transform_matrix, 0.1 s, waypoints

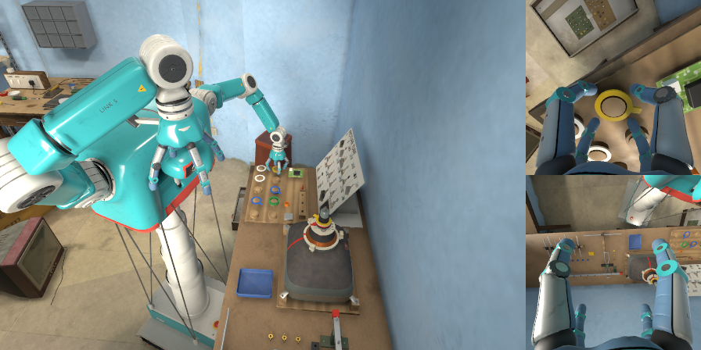R 365 -245 1418, 0 0 -100, 48 88 1, 126, tips 0 -73 123, 72 0 123, 0 72 123, -72 0 123. L 202 624 747, -2 0 -100, 83 56 -2, 63, tips 0 38 123, 38 0 123, 0 -38 123, -38 0 123. Base. Camera 706 -630 1806, -33 70 -63, 91 42 -1
right matrix: -0.879 0.478 0.003 0.365 0.478 0.879 0.004 -0.245 0.000 0.005 -1.000 1.418; gripper: 0.126; thumb: 0.000 -0.073 0.123; index: 0.072 0.000 0.123; middle: 0.000 0.072 0.123; ring: -0.072 0.000 0.123
left matrix: -0.556 0.831 -0.018 0.202 0.831 0.556 -0.003 0.624 0.007 -0.017 -1.000 0.747; gripper: 0.063; thumb: 0.000 0.038 0.123; index: 0.038 0.000 0.123; middle: 0.000 -0.038 0.123; ring: -0.038 0.000 0.123
base: 0.000 0.000 0.000

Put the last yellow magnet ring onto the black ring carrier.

right matrix: -0.884 0.468 0.006 0.365 0.468 0.884 0.004 -0.245 -0.003 0.006 -1.000 1.418
left matrix: -0.555 0.831 -0.017 0.202 0.832 0.556 -0.002 0.624 0.008 -0.015 -1.000 0.748; gripper: 0.054; thumb: 0.000 0.034 0.123; index: 0.033 0.000 0.123; middle: 0.000 -0.033 0.123; ring: -0.033 0.000 0.123
base: 0.001 0.000 -0.001
